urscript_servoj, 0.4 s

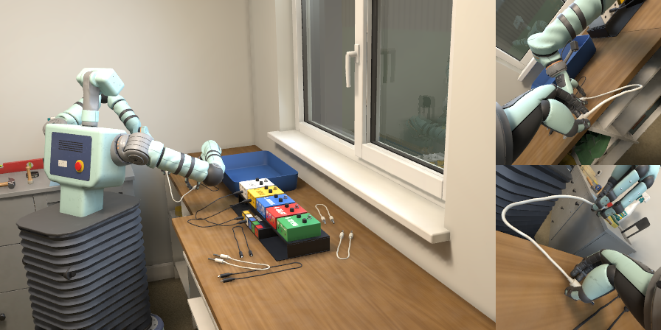R joints 54 50 -36 93 123 -95 -33, 499 -160 12, 0 0 -100, -21 98 0, 19, tips 13 23 105, 20 55 106, 5 55 105. L joints 129 32 -109 119 65 -47 105, 415 -83 100, -1 0 -100, -69 72 1, 7, tips 13 -28 104, 21 -45 105, 6 -49 105. Torso joints 157. Base. Camera -1326 -1651 804, 80 52 -29, 53 -85 -5
servoj([0.9385, 0.8665, -0.6364, 1.6278, 2.1466, -1.6613, -0.5768]) # right
rq_move(195) # right
set_thumb([0.013, 0.023, 0.105]) # right
set_index([0.020, 0.055, 0.106]) # right
set_middle([0.005, 0.055, 0.105]) # right
servoj([2.2494, 0.5545, -1.9095, 2.0809, 1.1409, -0.8279, 1.8329]) # left
rq_move(234) # left
set_thumb([0.013, -0.028, 0.104]) # left
set_index([0.021, -0.045, 0.105]) # left
set_middle([0.006, -0.049, 0.105]) # left
set_torso([0.157])
set_base([0.000, 0.000, 0.0000])

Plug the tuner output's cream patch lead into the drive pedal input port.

servoj([0.9372, 0.8650, -0.6372, 1.6248, 2.1453, -1.6617, -0.5801]) # right
rq_move(255) # right
set_thumb([0.012, 0.032, 0.105]) # right
set_index([0.020, 0.044, 0.106]) # right
set_middle([0.005, 0.047, 0.105]) # right
servoj([2.2503, 0.5553, -1.9096, 2.0805, 1.1421, -0.8266, 1.8310]) # left
rq_move(255) # left
set_thumb([0.015, -0.045, 0.097]) # left
set_index([0.018, -0.037, 0.101]) # left
set_middle([0.005, -0.040, 0.101]) # left
set_base([0.000, 0.000, -0.0001])
